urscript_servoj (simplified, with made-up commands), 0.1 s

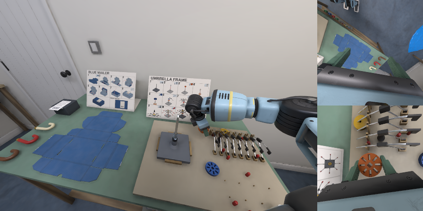R joints 114 43 -105 91 -106 97 146, 531 -356 891, -5 -46 -89, -99 12 -1, 57. L joints 24 129 22 87 130 -109 12, 370 467 1291, 0 0 -100, 0 100 0, 110. Torso joints 430. Base. Head -12 36. Camera 187 -18 1355, 79 -17 -59, -21 -98 0
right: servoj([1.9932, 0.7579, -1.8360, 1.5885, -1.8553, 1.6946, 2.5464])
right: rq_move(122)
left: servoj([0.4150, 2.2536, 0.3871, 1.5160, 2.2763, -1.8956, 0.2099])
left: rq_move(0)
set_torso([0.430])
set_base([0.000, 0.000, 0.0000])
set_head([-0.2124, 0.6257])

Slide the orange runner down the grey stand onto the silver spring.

right: servoj([2.0720, 0.7570, -1.8306, 1.6592, -1.8091, 1.7453, 2.5209])
right: rq_move(145)
left: servoj([0.4145, 2.2524, 0.3864, 1.5166, 2.2754, -1.8949, 0.2096])
set_base([0.000, 0.000, 0.0001])
